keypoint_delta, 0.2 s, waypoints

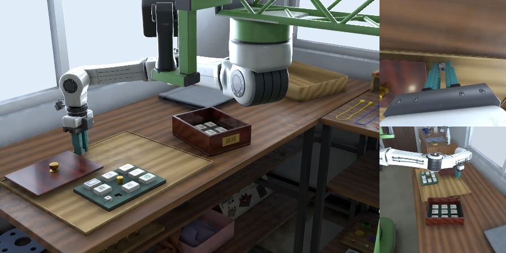R -357 649 1416, 0 100 0, 43 0 90, 17. Base. Camera 675, 0 38 93, 100 1 0

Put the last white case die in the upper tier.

R500500500504499509495499491 B500500500
